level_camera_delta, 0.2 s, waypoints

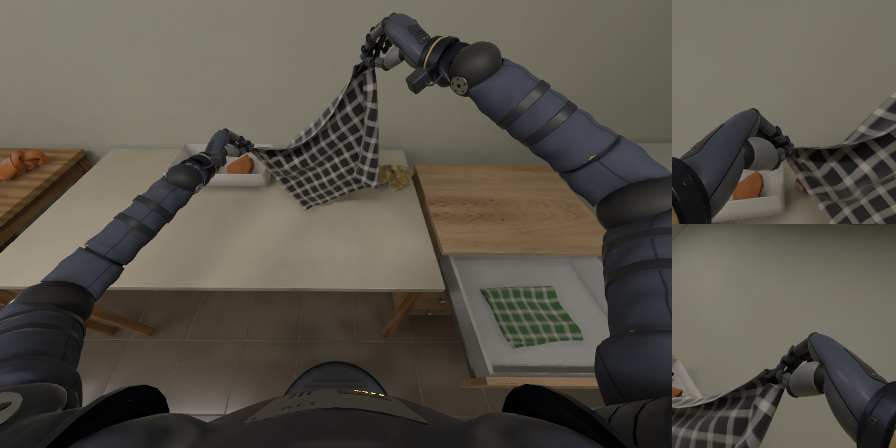R 71 163 575, -51 59 62, -38 -80 46, 0, tips 16 47 121, 20 59 126, 4 55 124, -13 52 122, -28 54 109. L -264 394 601, 50 60 62, 21 62 -76, 0, tips 15 -47 123, 22 -53 126, 4 -45 124, -13 -47 121, -28 -49 109. Base. Head 0 52. Camera 1469, 0 79 62, 100 0 0

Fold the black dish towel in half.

R501516508499498499500t504528483i500477490m501492496r500500500l500500500 L475479508504499513500t505466479i497525487m501509495r500500500l500500500 B500500500 E500501
